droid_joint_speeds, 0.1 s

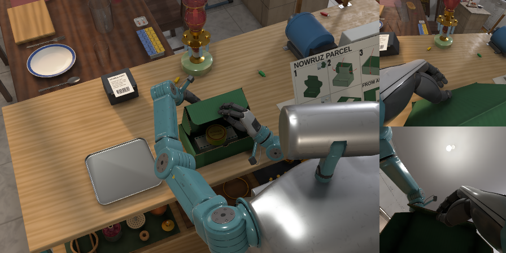R joints 44 24 -76 86 -112 -52 154, 533 19 208, 77 64 -3, 5 -1 100, 0, tips 13 40 124, 21 52 125, 5 57 126. L joints 71 8 -41 40 66 -69 36, 646 50 145, -32 -66 -68, -91 1 41, 19, tips 16 -30 124, 21 -64 125, 4 -65 125. Torso joints 345. Base. Camera -350 465 1367, 59 -22 -78, -39 -92 -4

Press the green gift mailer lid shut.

[-0.04, 0.04, -0.02, 0.04, -0.02, -0.04, 0.00, 1.00, -0.008, -0.034, 0.002, -0.001, 0.018, 0.002, -0.001, 0.025, 0.003, -0.09, 0.09, -0.02, 0.27, -0.05, 0.00, 0.12, 0.79, 0.000, 0.000, 0.000, 0.000, 0.000, 0.000, 0.000, 0.000, 0.000, 0.000, 0.000, 0.000, 0.00]
